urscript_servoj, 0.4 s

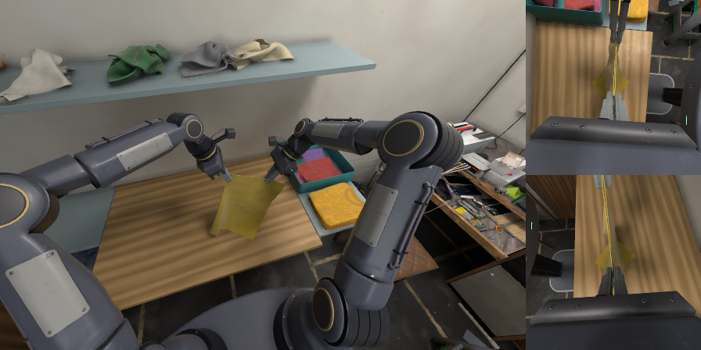R joints 16 30 12 90 11 62 80, 498 -171 1039, 0 58 -81, 100 0 0, 3. L joints 2 44 47 80 -32 69 -42, 495 -31 1096, 0 -36 -93, -100 0 0, 3. Torso joints 557. Base. Camera 50 -23 1570, 65 -19 -73, -28 -96 0
servoj([0.2773, 0.5242, 0.2166, 1.5672, 0.1845, 1.0904, 1.3885]) # right
rq_move(247) # right
servoj([0.0283, 0.7735, 0.8141, 1.3956, -0.5656, 1.2017, -0.7295]) # left
rq_move(249) # left
set_torso([0.557])
set_base([0.000, 0.000, 0.0000])

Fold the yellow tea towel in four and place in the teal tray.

servoj([0.1531, 0.4483, 0.1707, 1.4908, 0.0550, 1.2102, 1.5406]) # right
rq_move(241) # right
servoj([0.1585, 0.7227, 0.9062, 1.4151, -0.4548, 1.1657, -0.8189]) # left
rq_move(250) # left
set_base([0.000, 0.000, 0.0001])
